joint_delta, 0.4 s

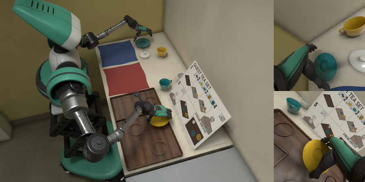R joints 39 76 -56 122 42 -49 46, 452 -262 65, 1 0 -100, 98 18 1, 96, tips 15 -21 118, 21 113 121, 4 109 123, -13 105 122, -28 103 103. L joints 33 39 3 68 36 -65 -7, 580 515 63, 0 0 -100, -98 -18 0, 96, tips 14 28 114, 21 -122 114, 4 -122 115, -13 -123 111, -29 -119 90. Torso joints 283. Base. Camera 191 -958 1142, 13 65 -75, 96 -26 -5

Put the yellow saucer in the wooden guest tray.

R437661492487526649544500t499506502i499491503m500498500r500498500l500500500 Lt501501499i500500500m500500500r500500500l500500500 B500500500
